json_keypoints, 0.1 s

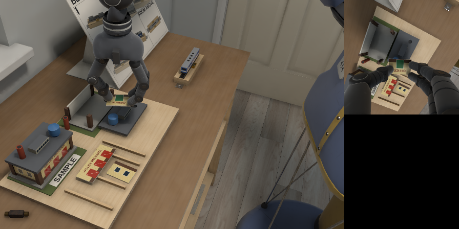R 694 15 131, 0 0 -100, -100 -7 0, 36, tips 0 -32 177, 15 27 178, -15 27 178. Camera 562 670 667, 0 -74 -67, -100 -6 6
{"arm": {"points": [693.7, 14.6, 250.7, 722.0, 16.7, 130.8, 665.8, 12.5, 130.7], "thumb": [0.0, -31.9, 177.0], "index": [15.2, 26.8, 178.3], "middle": [-15.2, 27.3, 178.1]}}

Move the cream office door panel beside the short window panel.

{"arm": {"points": [685.3, 35.6, 251.1, 705.1, 29.3, 131.1, 665.6, 41.9, 131.1], "thumb": [0.0, -23.2, 174.8], "index": [15.2, 20.7, 176.5], "middle": [-15.2, 22.7, 176.9]}}
